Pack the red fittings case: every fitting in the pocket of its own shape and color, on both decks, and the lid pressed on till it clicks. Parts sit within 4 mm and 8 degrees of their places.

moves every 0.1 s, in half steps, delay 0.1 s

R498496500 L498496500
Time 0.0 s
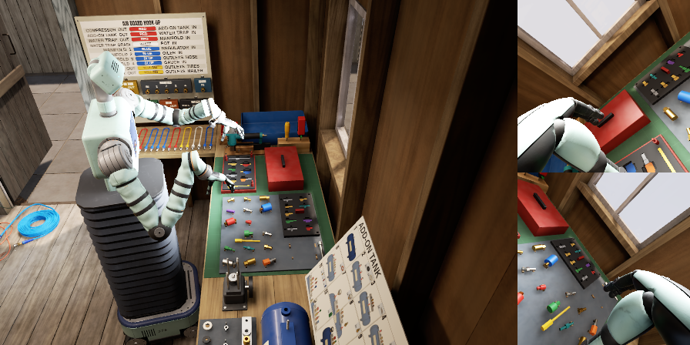C537 R449755561500600500598500522081t513490603i518589604m503590605e393765519 L457752659500600500402500478081t513510603i518411604m503410605e384743696

R500486492e511488486 L498492500
R502468480e529470459 L498482500
R504448470e544444429 L498472500
R506436460e548418408 L498466500
R508426453e540396398 L497460497
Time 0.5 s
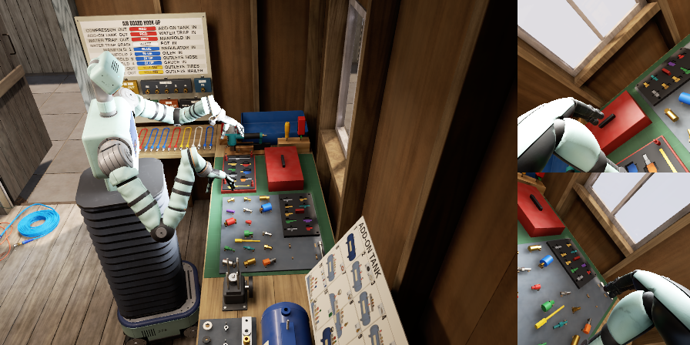C537 R451745555500600500598500522081t513490603i518589604m503590605e401753504 L457747659500600500402500478081t513510603i518411604m503410605e386740696

R509418449e529386402 L496458499
R509410447 L496452499
R510408445 L496452501
R512406445e506422460 L497450503
R512406445e504428470 L498450502
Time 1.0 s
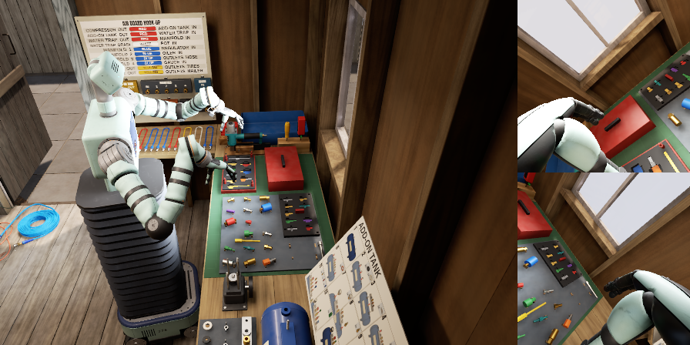C537 R454721540500600500598500522081t513490603i518589604m503590605e406725485 L457735659500600500402500478081t513510603i518411604m503410605e391733697

R512406445e501430474 L498452500
R510410445e498434479 L498454502
R508418451e497442483 L498456502
R507426457e497446487 L496460501
R506436462e494452489 L496468501e508464512
